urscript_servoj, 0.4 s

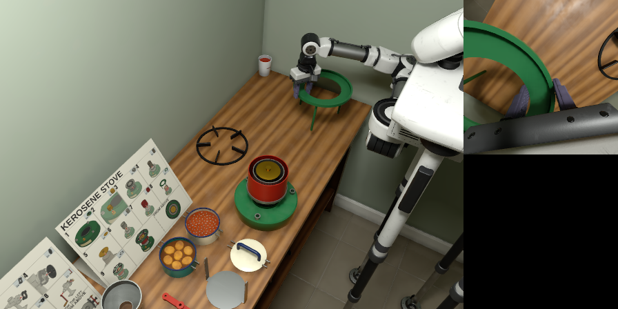R joints 89 92 -78 115 97 -99 -119, 617 -227 1005, 1 1 -100, 56 83 2, 44. Torso joints 663. Base. Camera 179 1006 2042, 36 -57 -74, -85 -53 -1
servoj([1.5463, 1.6107, -1.3691, 2.0020, 1.6990, -1.7229, -2.0713])
rq_move(152)
set_torso([0.663])
set_base([0.000, 0.000, 0.0000])

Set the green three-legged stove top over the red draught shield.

servoj([1.4041, 1.7896, -1.2966, 1.9856, 1.8844, -1.7220, -1.9087])
rq_move(175)
set_base([0.000, 0.000, 0.0001])
